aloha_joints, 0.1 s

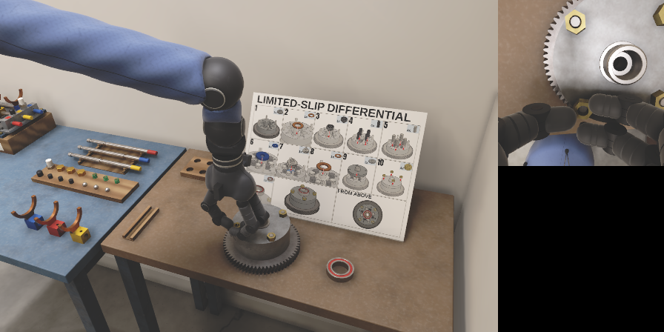R joints 108 0 106 112 68 11 -68, 547 -675 881, 0 0 -100, -68 -73 0, 5, tips 0 -16 159, 15 16 161, -15 7 159. Torso joints 617. Base. Camera -131 -587 1524, 81 -15 -57, -22 -97 -6
[1.891, 0.003, 1.852, 1.953, 1.190, 0.184, -1.193, 0.03, 0.000, -0.016, 0.159, 0.015, 0.016, 0.161, -0.015, 0.007, 0.159, 0.617, 0.000, 0.000, 0.000]

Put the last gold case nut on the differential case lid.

[1.910, 0.000, 1.875, 1.956, 1.155, 0.195, -0.880, 0.00, 0.000, -0.015, 0.157, 0.015, 0.011, 0.158, -0.015, 0.007, 0.159, 0.617, 0.000, 0.000, 0.000]
